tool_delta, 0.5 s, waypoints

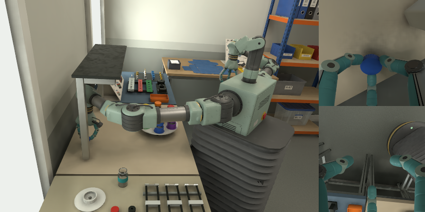R 515 531 1541, 0 100 0, -29 0 -96, 73, tips 0 -44 146, 39 22 146, -38 22 146. L -311 683 974, -7 100 -1, -5 -1 -100, 32, tips 0 23 146, 22 -12 146, -21 -12 146. Base. Camera 1539, 3 44 90, 100 -7 0

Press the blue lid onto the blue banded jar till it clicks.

R500500500500500500501t500499500i501501500m500500500 L628469456500496507485t500480490i475514486m524515485 B500500500
